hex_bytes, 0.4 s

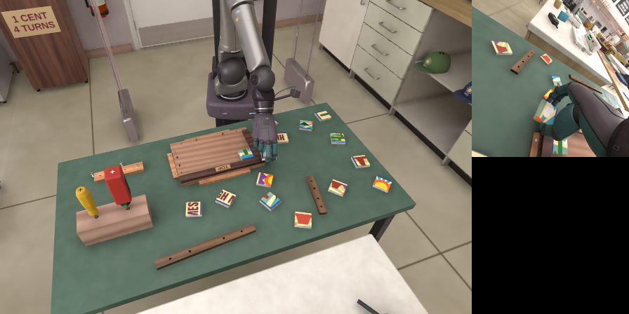R 107 765 748, 0 100 1, 7 1 -100, 43, tips 15 17 124, 23 75 126, 6 76 125, -10 41 58, -21 40 53. Base. Camera 1675, 0 73 69, 100 0 0

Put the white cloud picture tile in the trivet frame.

7077CD7FF8038014C2B438008008008008008008008008008018077F47FC80C7F0800800800
